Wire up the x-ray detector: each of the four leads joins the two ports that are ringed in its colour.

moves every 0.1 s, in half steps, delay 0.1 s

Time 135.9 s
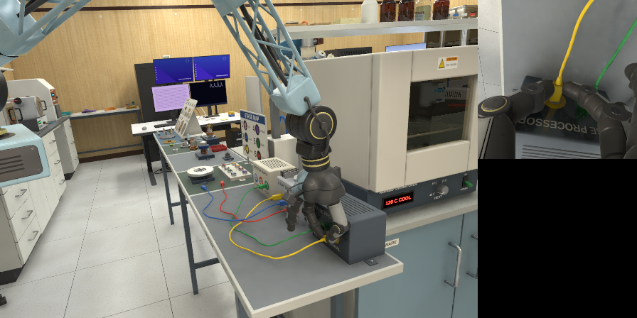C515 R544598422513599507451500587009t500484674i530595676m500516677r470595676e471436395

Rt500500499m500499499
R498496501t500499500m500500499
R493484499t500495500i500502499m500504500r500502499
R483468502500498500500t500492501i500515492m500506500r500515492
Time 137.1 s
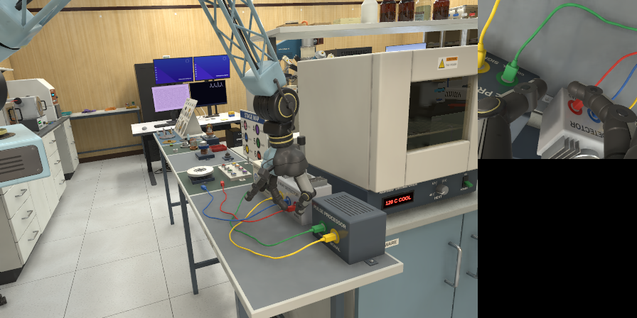C515 R526589451511599510426501568027t500474676i530625657m500524678r470624658e465425406

R456500599501470502500i500501499
R455500597501472502500i500504496r500501500
R455500597500472500500
R453500598500472500500i500504497
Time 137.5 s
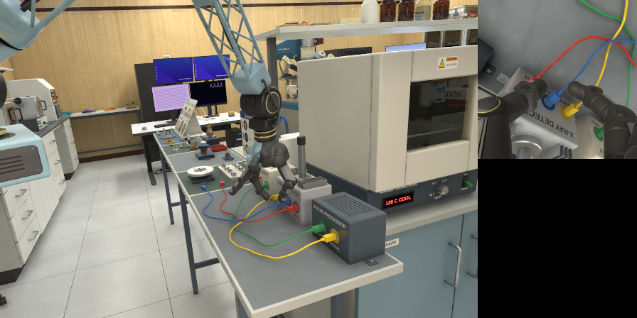C515 R517589471508599512414501551027t500474676i530622659m500524678r470625656e464425416

R454500600500472500500
R456500596500472500500i500502498
R455500597500472500500e494508553
R453500598500472500500e494510553
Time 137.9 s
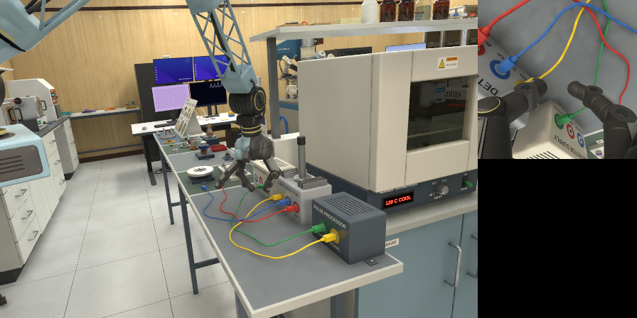C515 R507589492506599513405501531027t500474676i530625656m500524678r470625657e463426428

R456500599500472500500e494514553
R455500597503472501500e495516550
R455500597503472501500e496518548
R455498597500470500500e496520548
